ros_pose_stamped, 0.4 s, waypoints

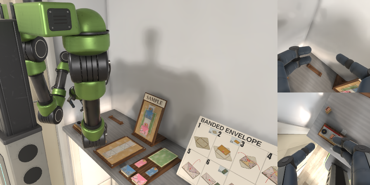R 334 287 168, 19 34 -92, 52 -83 -20, 40, tips 0 -29 145, 12 28 147, -12 28 147. L 548 323 363, 83 5 -56, 32 -86 40, 51, tips 0 34 131, 12 -33 133, -12 -33 133. Base. Camera -319 -789 727, 70 62 -36, 66 -75 0
right_pose: {position: {x: 0.3336, y: 0.2874, z: 0.1680}, orientation: {x: -0.947, y: -0.252, z: -0.137, w: 0.144}}
right_gripper: {position: 0.0396}
right_thumb: {thumb_x: 0.0000, thumb_y: -0.0290, thumb_z: 0.1453}
right_index: {index_x: 0.0115, index_y: 0.0278, index_z: 0.1465}
right_middle: {middle_x: -0.0115, middle_y: 0.0276, middle_z: 0.1466}
left_pose: {position: {x: 0.5479, y: 0.3226, z: 0.3627}, orientation: {x: 0.847, y: 0.247, z: 0.460, w: 0.102}}
left_gripper: {position: 0.0505}
left_thumb: {thumb_x: 0.0000, thumb_y: 0.0344, thumb_z: 0.1312}
left_index: {index_x: 0.0115, index_y: -0.0333, index_z: 0.1328}
left_middle: {middle_x: -0.0115, middle_y: -0.0331, middle_z: 0.1327}
base: {forward: 0.0000, left: 0.0000, turn_left: 0.000}

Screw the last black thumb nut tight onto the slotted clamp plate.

right_pose: {position: {x: 0.3336, y: 0.2874, z: 0.1698}, orientation: {x: -0.946, y: -0.256, z: -0.138, w: 0.144}}
right_gripper: {position: 0.0392}
right_thumb: {thumb_x: 0.0000, thumb_y: -0.0285, thumb_z: 0.1452}
right_index: {index_x: 0.0115, index_y: 0.0271, index_z: 0.1464}
right_middle: {middle_x: -0.0115, middle_y: 0.0277, middle_z: 0.1465}
left_pose: {position: {x: 0.5479, y: 0.3225, z: 0.3619}, orientation: {x: 0.847, y: 0.247, z: 0.460, w: 0.102}}
left_gripper: {position: 0.0504}
left_thumb: {thumb_x: 0.0000, thumb_y: 0.0344, thumb_z: 0.1313}
left_index: {index_x: 0.0115, index_y: -0.0334, index_z: 0.1329}
left_middle: {middle_x: -0.0115, middle_y: -0.0332, middle_z: 0.1328}
base: {forward: -0.0003, left: -0.0002, turn_left: 0.000}
